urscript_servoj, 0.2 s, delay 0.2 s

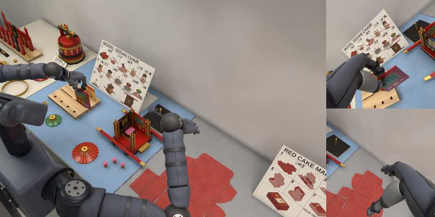R joints 74 59 -45 111 66 -95 40, 540 -299 372, 0 0 -100, 100 0 0, 96, tips 15 -12 123, 21 106 124, 4 106 125, -13 107 122, -28 104 102. L joints 79 75 -76 122 60 -68 50, 511 311 261, 4 0 -100, -100 1 -4, 1, tips 15 -37 124, 24 -54 125, 7 -52 125, -10 -42 56, -22 -41 51. Torso joints 741. Camera -124 -688 1353, 55 41 -73, 64 -77 6
servoj([1.2872, 1.0304, -0.7889, 1.9312, 1.1478, -1.6559, 0.7026]) # right
rq_move(0) # right
set_thumb([0.015, -0.012, 0.123]) # right
set_index([0.021, 0.106, 0.124]) # right
set_middle([0.004, 0.106, 0.125]) # right
set_ring([-0.013, 0.107, 0.122]) # right
set_little([-0.028, 0.104, 0.102]) # right
servoj([1.3817, 1.3101, -1.3196, 2.1328, 1.0534, -1.1890, 0.8809]) # left
rq_move(254) # left
set_thumb([0.015, -0.037, 0.124]) # left
set_index([0.024, -0.054, 0.125]) # left
set_middle([0.007, -0.052, 0.125]) # left
set_ring([-0.010, -0.042, 0.056]) # left
set_little([-0.022, -0.041, 0.051]) # left
set_torso([0.741])

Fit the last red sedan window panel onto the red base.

servoj([1.2781, 1.0351, -0.7897, 1.9360, 1.1451, -1.6474, 0.7045]) # right
servoj([1.4668, 1.0519, -1.3170, 2.1998, 1.0016, -1.4260, 1.1222]) # left
rq_move(255) # left
set_thumb([0.016, -0.049, 0.120]) # left
set_index([0.023, -0.050, 0.123]) # left
set_middle([0.006, -0.045, 0.122]) # left
set_little([-0.021, -0.041, 0.051]) # left
set_torso([0.744])
